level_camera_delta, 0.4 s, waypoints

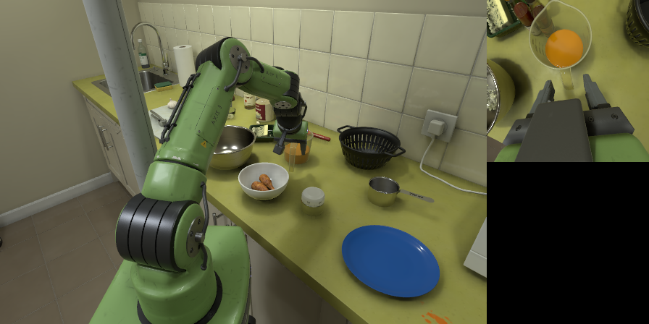R 130 483 844, 15 87 47, 95 0 -31, 58. Camera 574, -3 53 85, 100 6 0

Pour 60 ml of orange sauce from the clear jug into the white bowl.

R506532522501501500488
